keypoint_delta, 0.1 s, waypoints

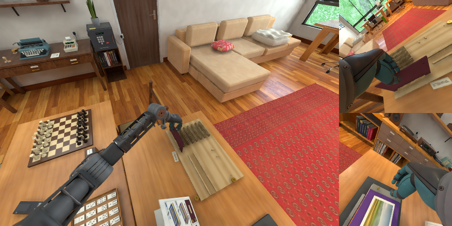R 495 697 -192, 0 100 -1, 33 -1 -94, 18, tips 15 30 124, 23 63 125, 6 64 125, -10 40 66. L 37 669 459, 0 100 -2, -91 -1 -42, 13, tips 15 -32 125, 24 -60 126, 6 -60 125, -10 -41 66. Base. Camera 816, 0 75 66, 100 0 0

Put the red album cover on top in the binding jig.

R500500500502500496499500505t500501499i500500500m500500500r500500500 L500504500508500504492500496t500494500i500506500m500505500r500500499 B500500500
